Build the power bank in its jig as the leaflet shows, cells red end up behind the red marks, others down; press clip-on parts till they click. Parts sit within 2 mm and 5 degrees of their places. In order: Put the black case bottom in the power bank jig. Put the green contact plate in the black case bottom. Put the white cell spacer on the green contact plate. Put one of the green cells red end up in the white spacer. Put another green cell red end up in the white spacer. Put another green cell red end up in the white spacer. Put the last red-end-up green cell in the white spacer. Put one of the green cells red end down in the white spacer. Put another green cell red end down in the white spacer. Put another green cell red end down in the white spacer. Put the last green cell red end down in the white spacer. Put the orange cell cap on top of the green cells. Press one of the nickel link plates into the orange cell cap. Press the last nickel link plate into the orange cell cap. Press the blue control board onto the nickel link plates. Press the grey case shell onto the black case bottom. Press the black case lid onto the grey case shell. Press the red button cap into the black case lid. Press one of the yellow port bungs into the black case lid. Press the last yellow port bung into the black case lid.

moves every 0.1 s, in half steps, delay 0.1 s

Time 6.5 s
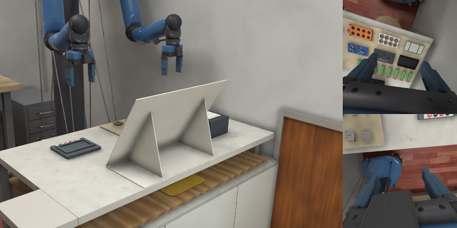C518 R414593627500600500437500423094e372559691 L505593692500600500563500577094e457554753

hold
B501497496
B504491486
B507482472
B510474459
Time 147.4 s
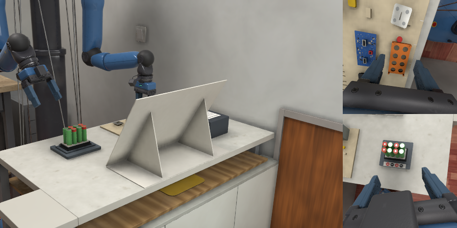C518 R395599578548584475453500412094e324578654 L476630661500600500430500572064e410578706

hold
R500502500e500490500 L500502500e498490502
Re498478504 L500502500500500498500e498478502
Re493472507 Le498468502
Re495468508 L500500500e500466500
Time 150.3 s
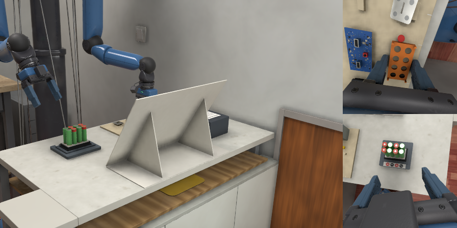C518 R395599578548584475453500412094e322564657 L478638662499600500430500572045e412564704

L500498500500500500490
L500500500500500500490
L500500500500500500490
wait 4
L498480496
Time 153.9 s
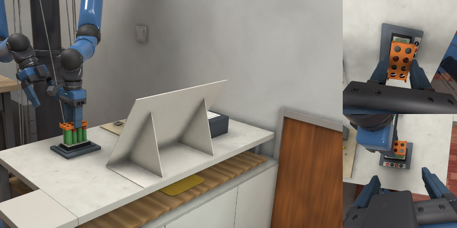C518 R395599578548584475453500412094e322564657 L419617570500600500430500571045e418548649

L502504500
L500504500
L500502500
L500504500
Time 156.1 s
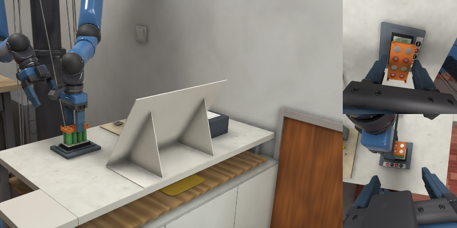C518 R395599578548584475453500412094e322564657 L420620570500600501430499571056e418548648

hold
hold
L502480502
L509464511
L532466543
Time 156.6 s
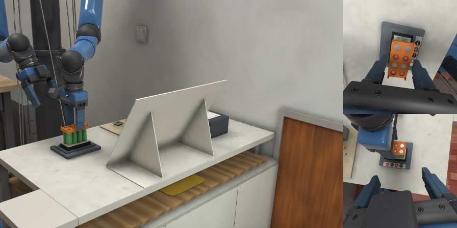C518 R395599578548584475453500412094e322564657 L420616571500600500430499571056e419549650

L555478577
L564492598
L561506608
L554518613
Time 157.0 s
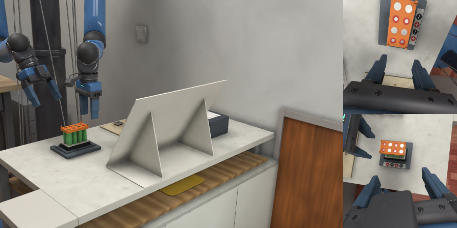C518 R395599578548584475453500412094e322564657 L433614590499600500430500571056e422559669

L548526613
L546530613
L546532611
L547526609500500498500
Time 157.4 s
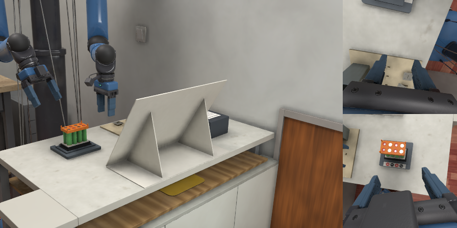C518 R395599578548584475453500412094e322564657 L444620615499600500430499571056e420564691

L545520606
L536520594
L528522573
L516522546
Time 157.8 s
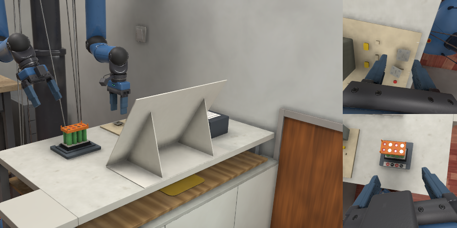C518 R395599578548584475453500412094e322564657 L452625636500600500430500571056e415564706

L506522521
L501514506
hold
L500500500
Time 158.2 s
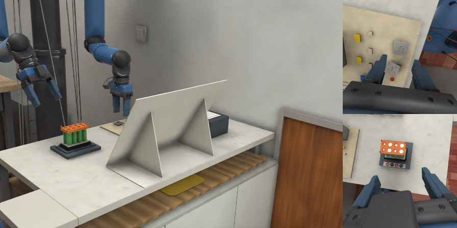C518 R395599578548584475453500412094e322564657 L453628638500600500430500571056e414564708

hold
L498502500500500500460
L487516487500500500460
L478530476500498500460
L485534483
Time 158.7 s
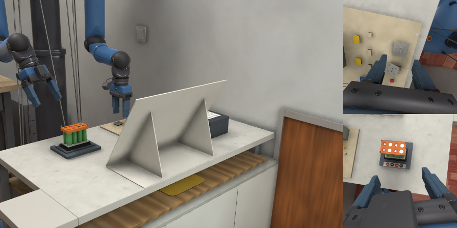C518 R395599578548584475453500412094e322564657 L451630636500600500429500571052e415564706

L497532494500498502467
L500520500
L500506500498500500500
hold
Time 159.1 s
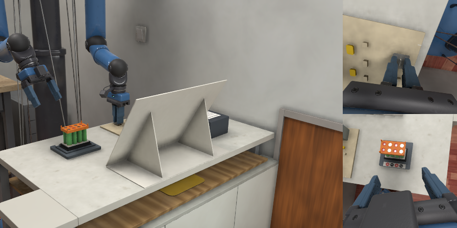C518 R395599578548584475453500412094e322564657 L450636635500600500429499570012e415564705

hold
hold
hold
L500500500500500500489
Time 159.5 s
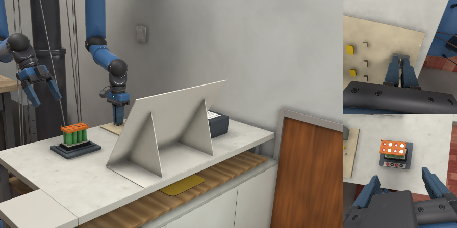C518 R395599578548584475453500412094e322564657 L450636635500600500429500570012e415564706

hold
hold
hold
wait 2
L498480498
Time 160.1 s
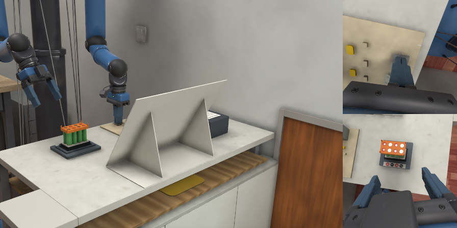C518 R395599578548584475453500412094e322564657 L450636635500600500429500570000e415564706

L495458488
L484452452
L469452415
L459454394
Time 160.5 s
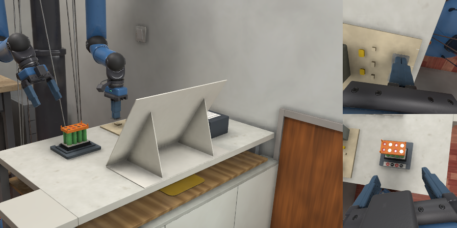C518 R395599578548584475453500412094e322564657 L446626624500600500429500570000e418564699

L454458389
L452456389
L451454391
L449460391
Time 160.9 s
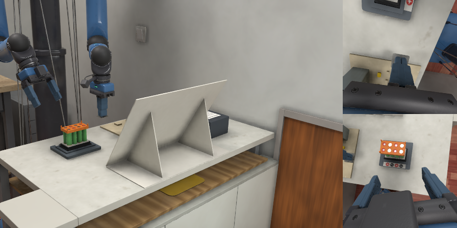C518 R395599578548584475453500412094e322564657 L434615597500600500429500570000e421561678

L448468389
L443478391
L439488396500502500500
L441502414
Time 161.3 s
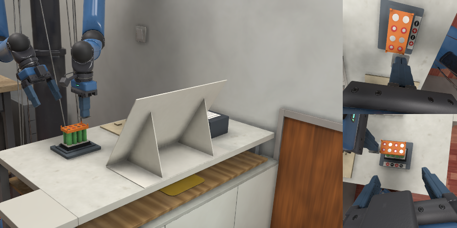C518 R395599578548584475453500412094e322564657 L423612576500600501429500571000e419552655

L450512435
L469520463
L487524487
L498518500
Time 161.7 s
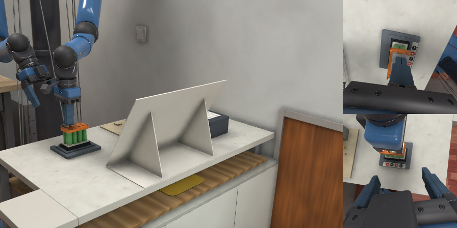C518 R395599578548584475453500412094e322564657 L415616566500600501429500571000e416545645

L502508502498500502500
hold
hold
hold
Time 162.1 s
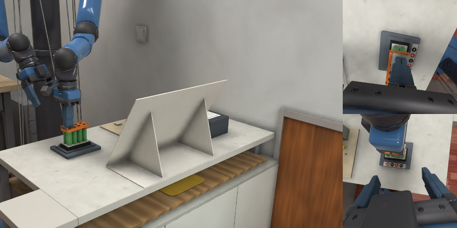C518 R395599578548584475453500412094e322564657 L415616566499600500429500571000e416545645

L506504501500500498500
L510504503498500498500
L508508503
L506512503
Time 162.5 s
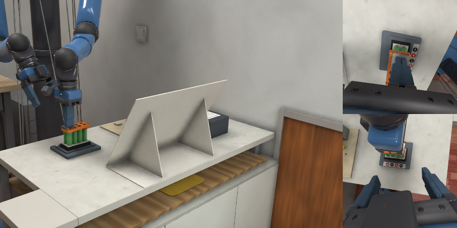C518 R395599578548584475453500412094e322564657 L416617566500600499429501571001e417546645

L504512502
L500508500
L500508500
hold
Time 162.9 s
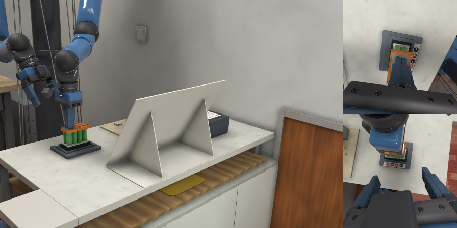C518 R395599578548584475453500412094e322564657 L416618566500600499429501571000e417545645

hold
hold
L502506502500500500514
L502504502500500500509
hold
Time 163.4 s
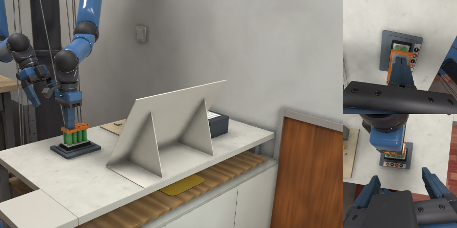C518 R395599578548584475453500412094e322564657 L416618566500600499429501571000e417545645

hold
hold
hold
L500502500
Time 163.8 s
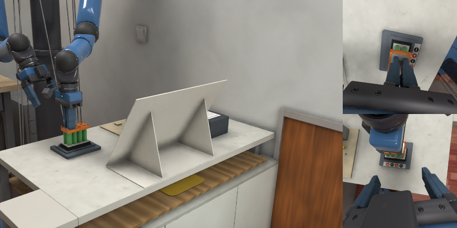C518 R395599578548584475453500412094e322564657 L416618566500600499429501571009e417545645

hold
hold
L504484504502500500507
L511468513504502502500
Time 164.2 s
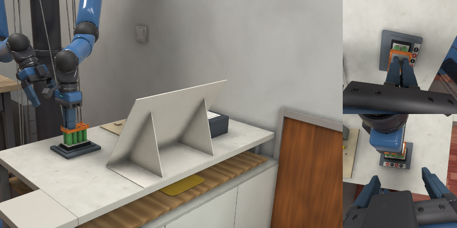C518 R395599578548584475453500412094e322564657 L416618566500600500429501571009e417546646

L536470543509504507500
L561482580515506513500
L572496599517508516500
L571508607517508516500
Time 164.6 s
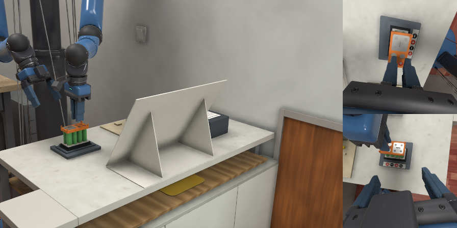C518 R395599578548584475453500412094e322564657 L426612578494600507432490573016e423552655

L571518609515508515500
L569522605511508513500
L567526604509506511500
L567530604509504509500
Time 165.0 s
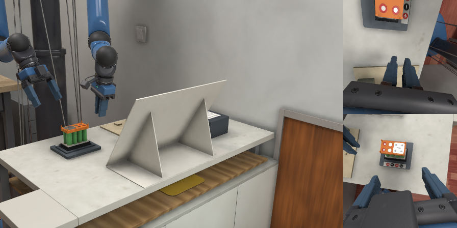C518 R395599578548584475453500412094e322564657 L441616601484597517438477575016e428558670

L569530605507504509500
L571526605507504507500
L571520603506502505500
L566514598506502503500
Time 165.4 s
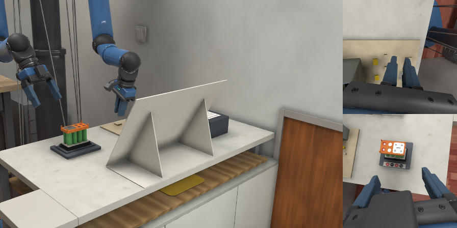C518 R395599578548584475453500412094e322564657 L457622624478595522442469575016e429561682

L554516589506502503500
L542518570504502502500
L526522544504502500500
L512522523
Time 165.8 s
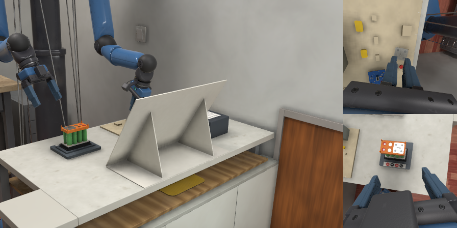C518 R395599578548584475453500412094e322564657 L468626642476594525444466575016e429562687

L505514508
L502504502
hold
hold
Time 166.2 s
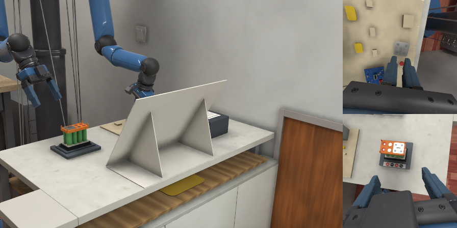C518 R395599578548584475453500412094e322564657 L469628644476594526444465575016e429563687

L482514494500500500496
L467528491498502500500
L472532498
L486530505500500500506
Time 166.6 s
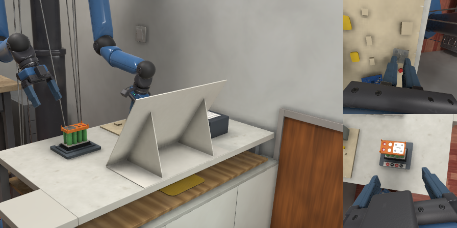C518 R395599578548584475453500412094e322564657 L464633643477594526445465576016e428563688

L496520504
hold
hold
hold
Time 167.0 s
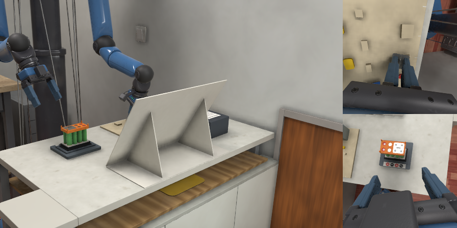C518 R395599578548584475453500412094e322564657 L463636643476594526444465576012e428563688

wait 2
L498500502500500500488
hold
L500500500
hold
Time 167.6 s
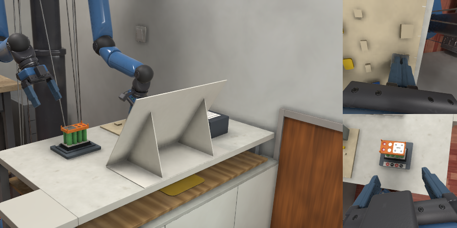C518 R395599578548584475453500412094e322564657 L463636643476594526444465576001e427563689

hold
hold
L498478496
L493458487
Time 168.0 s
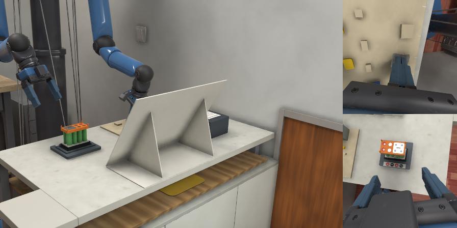C518 R395599578548584475453500412094e322564657 L463634643477594526444465576000e427563689

L474454454498498498500
L453458416494498495500
L441462394495498493500
L437466392495496493500
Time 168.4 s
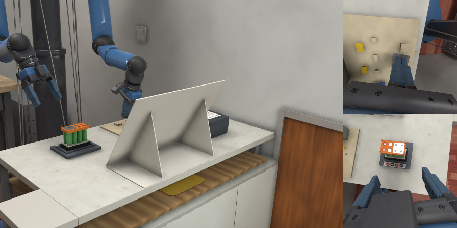C518 R395599578548584475453500412094e322564657 L454625627480595523442470576000e427562683

L437462390493494491500
L439460390491494489500
L442460388489494489500
L442462388487492487500
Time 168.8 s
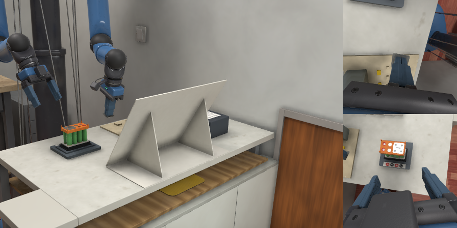C518 R395599578548584475453500412094e322564657 L441616603487598516437479575000e426558670

L438472388485490485500
L435482392483492484500
L440494406485494487500
L450508425487494491500
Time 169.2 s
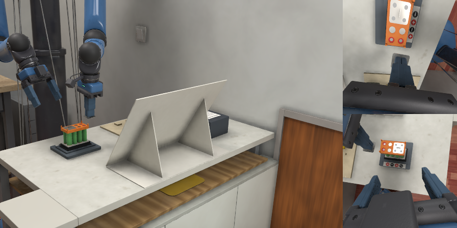C518 R395599578548584475453500412094e322564657 L427612579498600505431495572000e421552656

L472520457490496495500
L489524483494498497500
L498518496
hold
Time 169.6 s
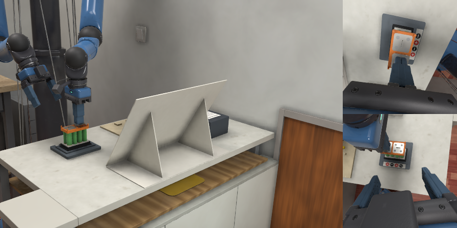C518 R395599578548584475453500412094e322564657 L423617573500600501430500571000e419550652

L500502500
hold
hold
hold
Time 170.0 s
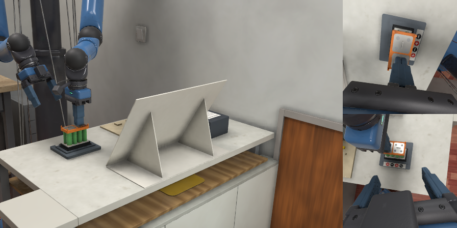C518 R395599578548584475453500412094e322564657 L422617573500600501430500571000e419550652

L504500502
L506504501498502502500
L504508500
L502508502500500500500
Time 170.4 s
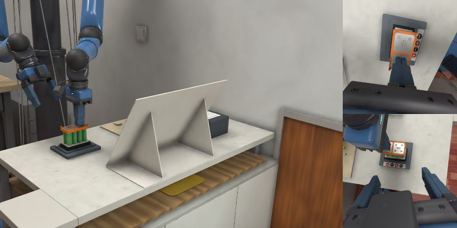C518 R395599578548584475453500412094e322564657 L423618573500600500430500572000e420551653

L500508502
hold
hold
L500506500
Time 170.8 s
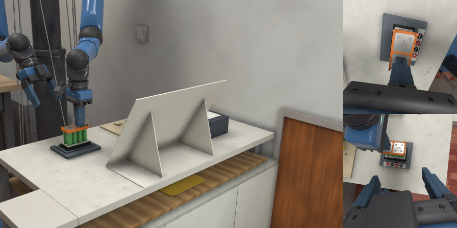C518 R395599578548584475453500412094e322564657 L423618573500600500430500571000e420551653

L500506500502500500514
L500504502502500500509
L500504502500500500500
hold
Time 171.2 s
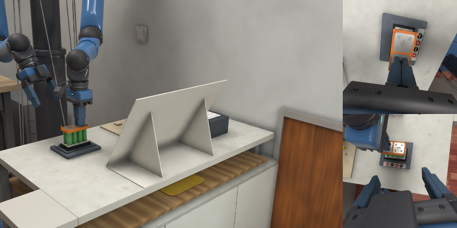C518 R395599578548584475453500412094e322564657 L423618573500600500430500571015e420551653

L500502500
hold
hold
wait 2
L504484504500500500540
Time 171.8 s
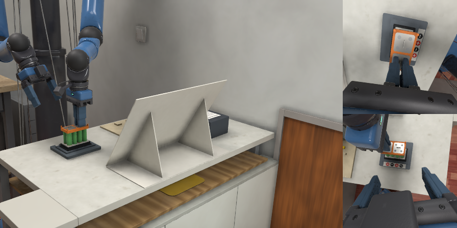C518 R395599578548584475453500412094e322564657 L423618573500600500430500571009e420551653

L515470515500500500540
L542476544500500500540
L570494576502500500540
L582508596502500500540
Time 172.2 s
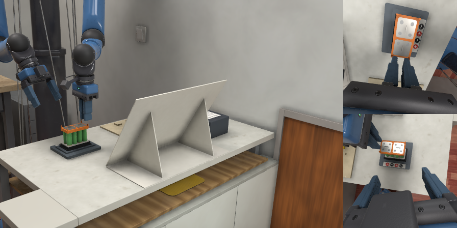C518 R395599578548584475453500412094e322564657 L432614582500600500430500571028e422556662

L581516604500500500537
L577518607
L573516607
L571518605
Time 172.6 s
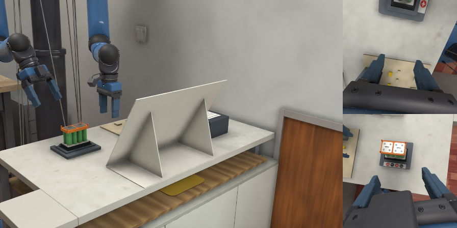C518 R396599578548584475453500412094e322564657 L450617606499600499430500571065e424562682

L573522605
L575524603
L580524599
L588522590
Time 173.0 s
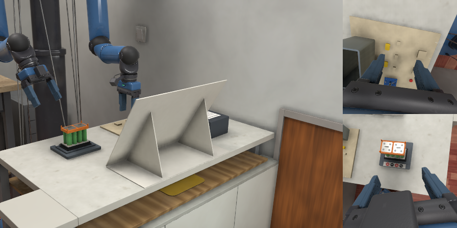C518 R395599578548584475453500412094e322564657 L466622629499600500430500571065e422564695

L596516577
L587514562
L572516547
L548520528
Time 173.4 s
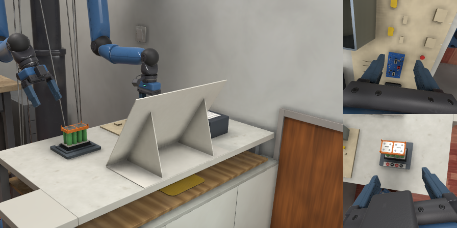C518 R395599578548584475453500412094e322564657 L485626643499600500430500571065e425564695

L525522514
L509514507
hold
hold
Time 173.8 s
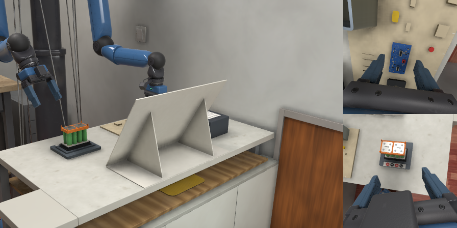C518 R395599578548584475453500412094e322564657 L488629645500600500430500571065e426564694

hold
hold
L507514507500500500491
L513530513
L509534509
